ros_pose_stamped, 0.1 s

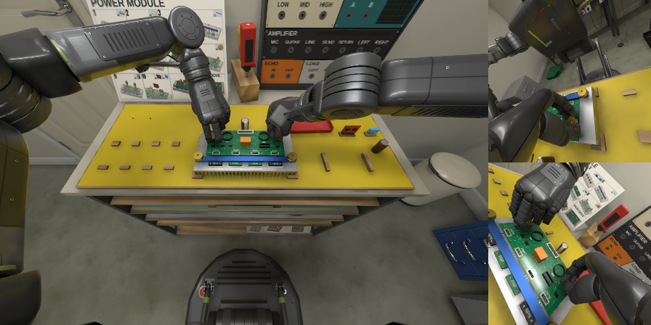R 483 -88 74, 0 1 -100, 90 44 1, 0, tips 27 48 119, 23 57 124, 5 60 125, -10 43 56, -22 41 51. L 483 92 73, 0 -1 -100, 90 44 0, 14, tips 21 -32 124, 24 -59 125, 5 -62 125, -10 -43 56, -22 -42 51. Base. Head 0 45. Camera 182 1 410, 54 0 -84, 0 -100 0
right_pose: {position: {x: 0.4827, y: -0.0885, z: 0.0745}, orientation: {x: -0.530, y: -0.848, z: -0.004, w: 0.001}}
right_gripper: {position: 0.0000}
right_thumb: {thumb_x: 0.0267, thumb_y: 0.0476, thumb_z: 0.1187}
right_index: {index_x: 0.0228, index_y: 0.0569, index_z: 0.1237}
right_middle: {middle_x: 0.0053, middle_y: 0.0605, middle_z: 0.1250}
right_ring: {ring_x: -0.0103, ring_y: 0.0427, ring_z: 0.0561}
right_little: {little_x: -0.0220, little_y: 0.0414, little_z: 0.0509}
left_pose: {position: {x: 0.4831, y: 0.0917, z: 0.0733}, orientation: {x: 0.527, y: 0.850, z: -0.003, w: 0.001}}
left_gripper: {position: 0.0136}
left_thumb: {thumb_x: 0.0207, thumb_y: -0.0320, thumb_z: 0.1239}
left_index: {index_x: 0.0244, index_y: -0.0592, index_z: 0.1249}
left_middle: {middle_x: 0.0049, middle_y: -0.0620, middle_z: 0.1247}
left_ring: {ring_x: -0.0100, ring_y: -0.0433, ring_z: 0.0557}
left_little: {little_x: -0.0222, little_y: -0.0419, little_z: 0.0509}
base: {forward: 0.0000, left: 0.0000, turn_left: 0.000}
head: {pan: 0.000, tilt: 0.785}

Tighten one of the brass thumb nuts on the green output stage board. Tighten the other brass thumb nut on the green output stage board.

right_pose: {position: {x: 0.4817, y: -0.0920, z: 0.0744}, orientation: {x: -0.531, y: -0.847, z: -0.001, w: 0.000}}
right_gripper: {position: 0.0204}
right_thumb: {thumb_x: 0.0167, thumb_y: 0.0256, thumb_z: 0.1237}
right_index: {index_x: 0.0238, index_y: 0.0679, index_z: 0.1247}
right_middle: {middle_x: 0.0063, middle_y: 0.0684, middle_z: 0.1249}
right_ring: {ring_x: -0.0103, ring_y: 0.0410, ring_z: 0.0617}
right_little: {little_x: -0.0209, little_y: 0.0396, little_z: 0.0567}
left_pose: {position: {x: 0.4827, y: 0.0916, z: 0.0741}, orientation: {x: 0.530, y: 0.848, z: -0.001, w: 0.000}}
left_gripper: {position: 0.0143}
left_thumb: {thumb_x: 0.0207, thumb_y: -0.0310, thumb_z: 0.1239}
left_index: {index_x: 0.0244, index_y: -0.0602, index_z: 0.1249}
left_middle: {middle_x: 0.0049, middle_y: -0.0630, middle_z: 0.1247}
left_ring: {ring_x: -0.0102, ring_y: -0.0435, ring_z: 0.0555}
left_little: {little_x: -0.0216, little_y: -0.0413, little_z: 0.0505}
base: {forward: -0.0001, left: 0.0000, turn_left: 0.000}
